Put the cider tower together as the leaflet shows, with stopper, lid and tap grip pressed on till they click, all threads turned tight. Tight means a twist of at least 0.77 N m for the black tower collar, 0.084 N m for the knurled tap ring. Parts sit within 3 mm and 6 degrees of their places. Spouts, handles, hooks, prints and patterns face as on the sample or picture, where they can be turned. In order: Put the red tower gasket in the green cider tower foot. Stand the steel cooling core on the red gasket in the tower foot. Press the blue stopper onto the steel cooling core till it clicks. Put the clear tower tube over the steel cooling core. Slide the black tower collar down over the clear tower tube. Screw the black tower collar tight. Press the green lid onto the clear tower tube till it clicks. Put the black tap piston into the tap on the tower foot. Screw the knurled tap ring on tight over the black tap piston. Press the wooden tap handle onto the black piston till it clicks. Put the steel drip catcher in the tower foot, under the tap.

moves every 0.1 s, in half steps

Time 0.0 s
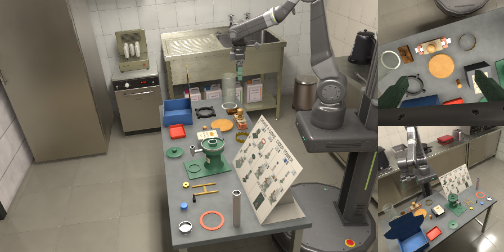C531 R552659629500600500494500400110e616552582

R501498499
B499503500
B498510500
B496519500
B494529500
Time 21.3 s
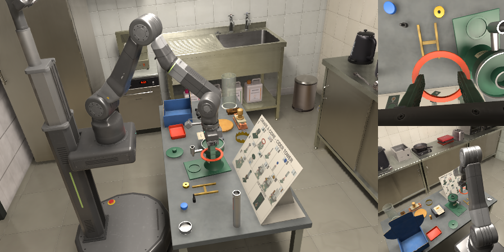C531 R509697514500600499488501599054e455571548

R510478616
R508492615
R507506599
R505514579
R504520550
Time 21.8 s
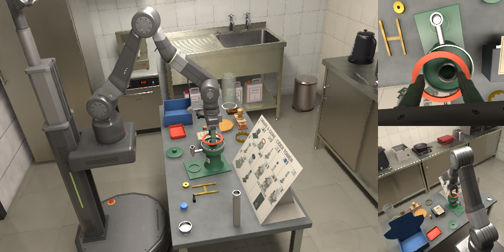C531 R512696542500600499488501599054e454568563

R500522525
R497514508
R499504501
hold
hold
R499500501
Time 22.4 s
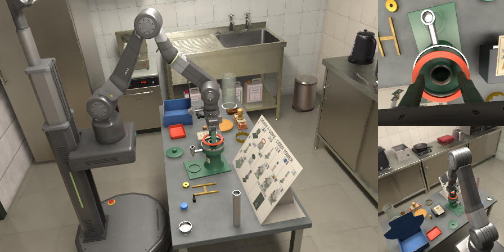C531 R512699545500600500488500599054e455569564

R499504501
R497508500
R497510500
R497510500
R497510500
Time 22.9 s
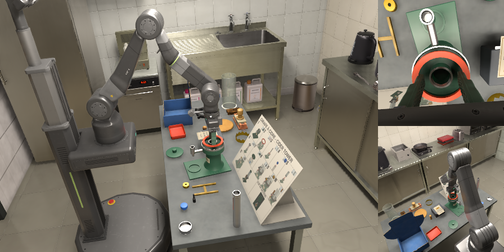C531 R512701545500600500488500599054e457570564

R497510500
R499510501
R499510501
R499510501
R499510499
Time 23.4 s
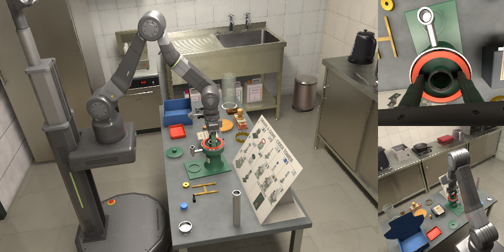C531 R512704545500600500488500599054e459572564

R500510500
R499508501
R499510501
R497510500
R499498501
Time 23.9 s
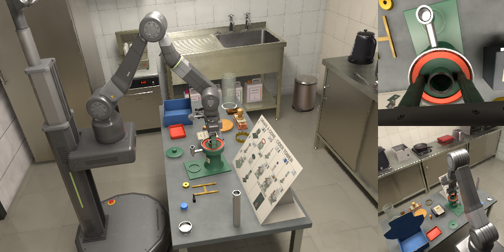C531 R512706545500600500488500599054e460573564

hold
hold
hold
hold
hold
R497498500500500500496
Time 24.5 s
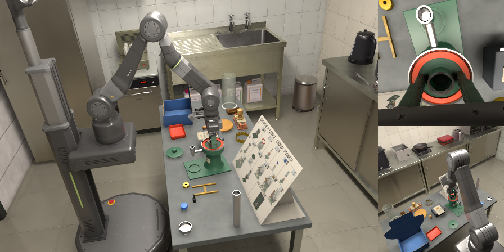C531 R512706545500600500488500599054e460573564

hold
hold
hold
hold
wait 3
R500482500
